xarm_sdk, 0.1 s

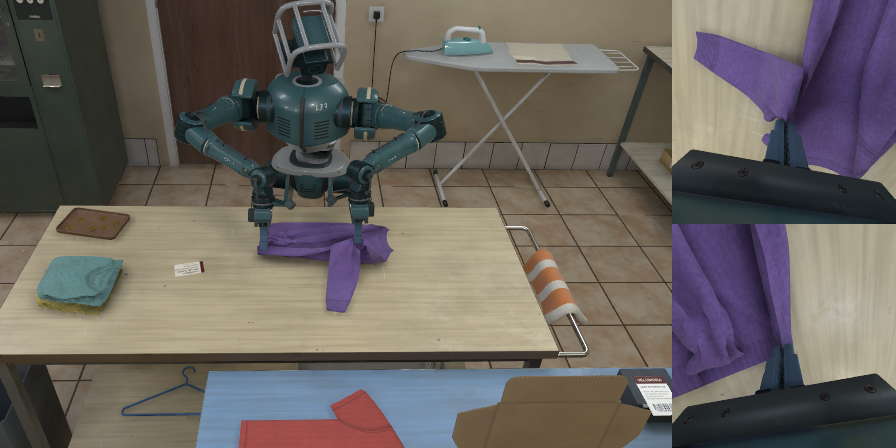R 561 -55 905, 35 5 -93, 92 13 36, 4. L 546 226 950, 21 3 -98, -97 -15 -22, 3. Base. Camera 1971 274 2050, -80 -6 -59, -10 99 3
right.set_servo_cartesian([561.0, -54.9, 905.0, 159.1, -0.1, 98.2])
right.set_gripper_position(29)
left.set_servo_cartesian([545.9, 225.9, 950.4, -167.6, 0.0, -81.3])
left.set_gripper_position(25)
base.move(0.0, 0.0, 0.0)

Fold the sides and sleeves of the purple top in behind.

right.set_servo_cartesian([555.8, -55.6, 905.7, 155.3, 0.1, 98.2])
right.set_gripper_position(21)
left.set_servo_cartesian([524.7, 223.4, 951.4, -165.8, 1.4, -86.7])
left.set_gripper_position(13)
base.move(-0.1, -0.1, 0.0)
